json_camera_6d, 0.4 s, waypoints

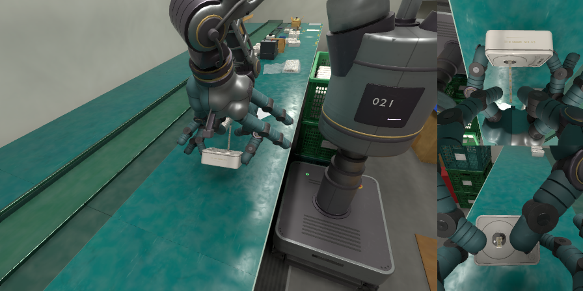R 12 18 674, -28 88 -37, -95 -20 25, 108, tips 0 -74 232, 37 124 232, 0 62 234, -37 124 232. L 32 -49 646, 18 43 88, -96 -12 25, 26, tips 0 28 232, 37 -164 206, 0 -26 235, -37 -164 206. Camera 577, -6 -79 -61
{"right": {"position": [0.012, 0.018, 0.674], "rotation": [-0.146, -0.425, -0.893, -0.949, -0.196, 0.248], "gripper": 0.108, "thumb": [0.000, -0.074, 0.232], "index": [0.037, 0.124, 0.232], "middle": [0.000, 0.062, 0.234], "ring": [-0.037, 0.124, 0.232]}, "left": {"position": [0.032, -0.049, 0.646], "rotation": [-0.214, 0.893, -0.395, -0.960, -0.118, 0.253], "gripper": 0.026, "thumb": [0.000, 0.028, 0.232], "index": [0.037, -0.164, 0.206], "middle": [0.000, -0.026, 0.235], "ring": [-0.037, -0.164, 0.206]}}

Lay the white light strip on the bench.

{"right": {"position": [0.012, 0.018, 0.674], "rotation": [-0.145, -0.426, -0.893, -0.949, -0.196, 0.248], "gripper": 0.093, "thumb": [0.000, -0.045, 0.229], "index": [0.037, 0.124, 0.232], "middle": [0.000, 0.021, 0.225], "ring": [-0.037, 0.125, 0.232]}, "left": {"position": [0.029, -0.013, 0.650], "rotation": [-0.213, 0.894, -0.395, -0.960, -0.118, 0.252], "gripper": 0.026, "thumb": [0.000, 0.028, 0.231], "index": [0.037, -0.164, 0.207], "middle": [0.000, -0.025, 0.234], "ring": [-0.037, -0.164, 0.207]}}
